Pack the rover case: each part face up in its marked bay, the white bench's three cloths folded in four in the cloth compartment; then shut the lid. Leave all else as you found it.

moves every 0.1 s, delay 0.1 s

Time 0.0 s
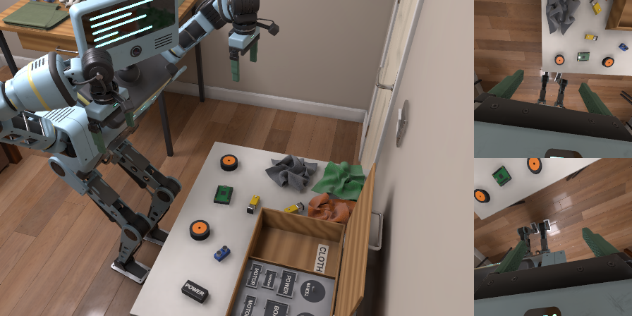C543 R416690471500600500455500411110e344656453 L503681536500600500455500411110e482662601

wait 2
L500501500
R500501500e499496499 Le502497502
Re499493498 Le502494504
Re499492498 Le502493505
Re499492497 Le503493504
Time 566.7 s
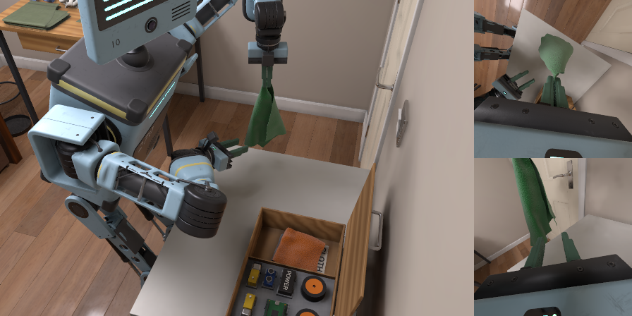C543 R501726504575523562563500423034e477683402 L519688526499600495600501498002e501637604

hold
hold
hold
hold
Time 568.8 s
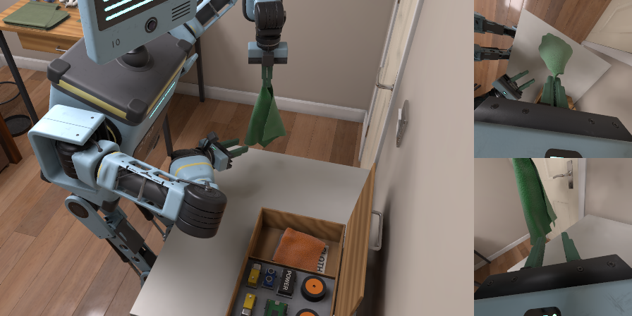C543 R501726504575523562563500423034e477683402 L519688526499600495600501498002e501637604

hold
hold
hold
hold
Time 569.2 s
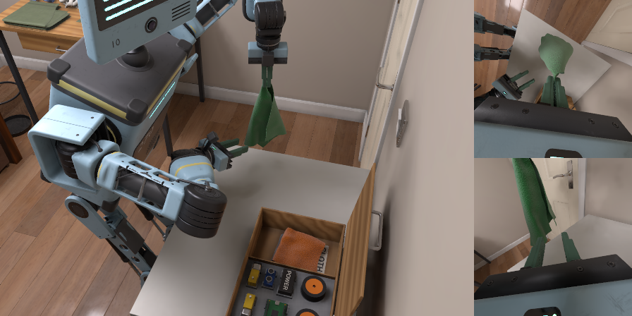C543 R501726504575523562563500423034e477683402 L519688526499600495600501498002e501637604

hold
hold
hold
hold
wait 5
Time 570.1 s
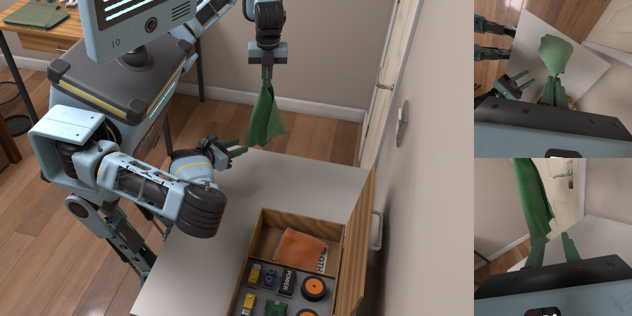C543 R501726504575523562563500423034e477683402 L519688526499600495600501498002e501637604

hold
hold
hold
hold
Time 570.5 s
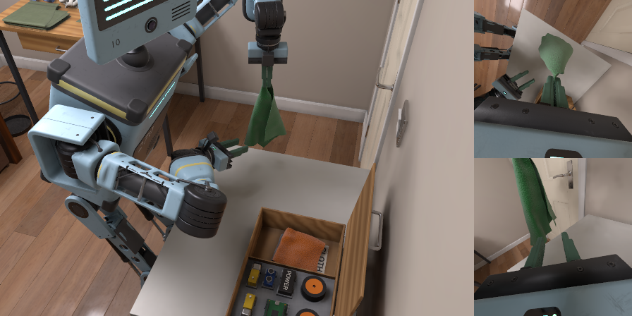C543 R501726504575523562563500423034e477683402 L519688526499600495600501498002e501637604

hold
hold
hold
hold
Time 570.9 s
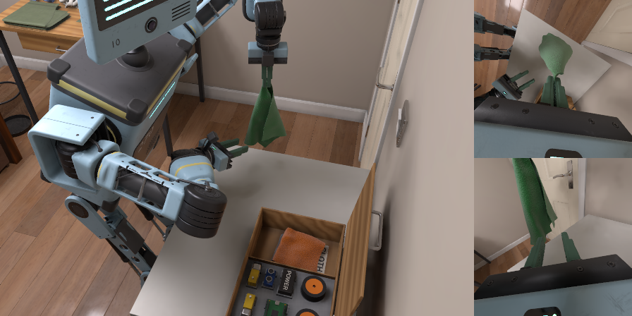C543 R501726504575523562563500423034e477683402 L519688526499600495600501498002e501637604

hold
hold
hold
hold
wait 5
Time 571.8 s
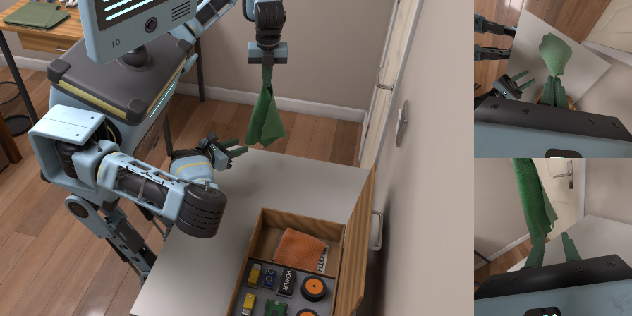C543 R501726504575523562563500423034e477683402 L519688526499600495600501498002e501637604

hold
hold
hold
hold
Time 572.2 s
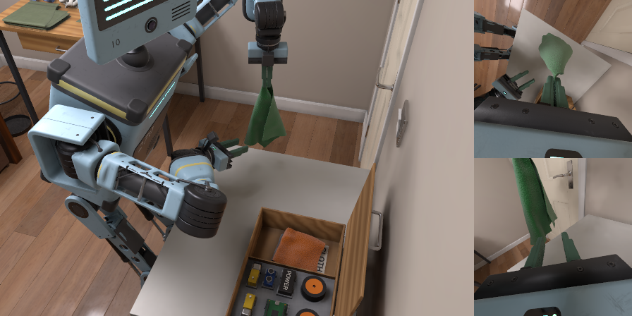C543 R501726504575523562563500423034e477683402 L519688526499600495600501498002e501637604

hold
hold
hold
hold
